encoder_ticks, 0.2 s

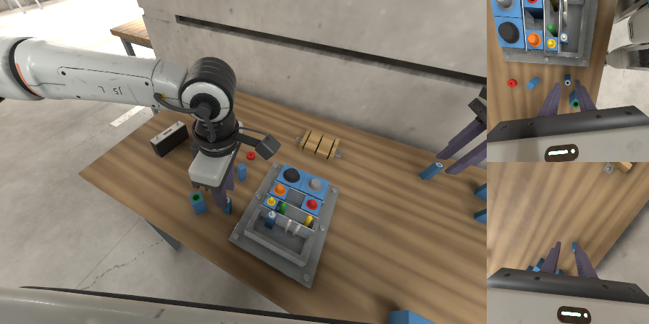R joints 89 65 -86 76 -91 93 -76, 496 -471 103, -1 1 -100, 100 -5 -1, 36. L joints 97 28 -97 116 -86 84 -13, 362 69 91, 0 0 -100, -98 20 0, 37. Torso joints 373. Base. Head 5 52. Camera 145 7 486, 62 6 -78, 10 -100 0
3062,2785,1068,2916,1017,3108,1185,36,3148,2362,948,3371,1066,3004,1899,37,373,0,0,2048,2110,2634

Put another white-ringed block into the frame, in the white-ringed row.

3051,2735,1066,2796,1004,3089,1118,36,3148,2363,949,3372,1067,3004,1899,37,373,0,0,2048,2110,2634
